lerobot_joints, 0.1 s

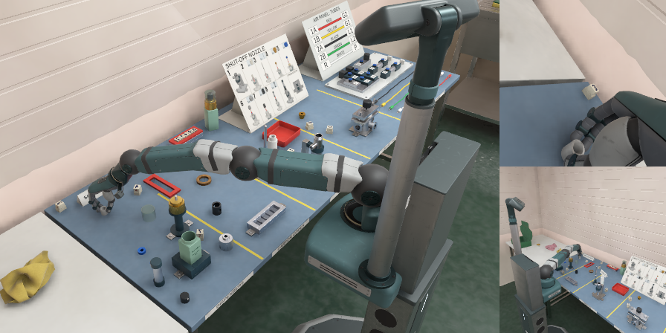R joints -25 82 24 34 0, 799 355 25, 6 3 -100, 91 41 7, 14, tips 15 31 124, 24 61 125, 6 60 125. Torso joints 609. Base. Camera -285 953 1058, 50 -63 -60, -78 -62 0
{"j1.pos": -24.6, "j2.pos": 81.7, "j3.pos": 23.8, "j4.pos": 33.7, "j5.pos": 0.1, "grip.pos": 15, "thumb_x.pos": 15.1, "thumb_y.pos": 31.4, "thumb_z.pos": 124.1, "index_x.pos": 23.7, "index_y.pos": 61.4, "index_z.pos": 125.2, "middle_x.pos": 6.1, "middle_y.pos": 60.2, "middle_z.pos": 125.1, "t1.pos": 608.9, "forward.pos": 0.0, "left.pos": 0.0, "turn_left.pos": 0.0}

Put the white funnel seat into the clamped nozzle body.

{"j1.pos": -24.6, "j2.pos": 79.9, "j3.pos": 26.5, "j4.pos": 32.9, "j5.pos": 0.1, "grip.pos": 0, "thumb_x.pos": 15.9, "thumb_y.pos": 43.8, "thumb_z.pos": 121.3, "index_x.pos": 22.9, "index_y.pos": 56.6, "index_z.pos": 124.3, "middle_x.pos": 6.0, "middle_y.pos": 55.8, "middle_z.pos": 123.6, "t1.pos": 609.0, "forward.pos": 0.0, "left.pos": 0.0, "turn_left.pos": 0.0}
